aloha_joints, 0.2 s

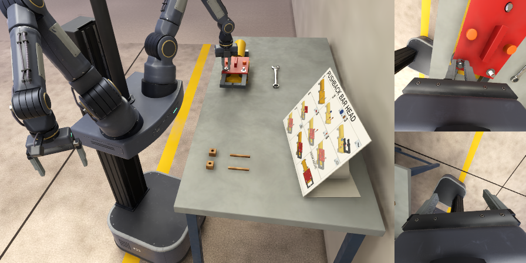R joints 26 -27 -36 126 -29 61 0, 98 -450 1075, 0 0 -100, -76 -65 0, 110. L joints 65 21 5 113 -24 30 78, 232 516 909, 0 0 -100, 88 48 0, 18. Torso joints 593. Base. Camera 750 -823 1712, -36 67 -65, 90 42 -7
[1.128, 0.369, 0.095, 1.978, -0.423, 0.527, 1.364, 0.16, 0.452, -0.471, -0.622, 2.201, -0.503, 1.062, -0.006, 1.00, 0.593, 0.000, 0.000, 0.000]

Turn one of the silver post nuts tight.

[1.238, 0.371, 0.226, 1.979, -0.508, 0.548, 0.989, 0.00, 0.452, -0.472, -0.621, 2.200, -0.503, 1.065, -0.006, 1.00, 0.592, 0.000, 0.000, 0.000]
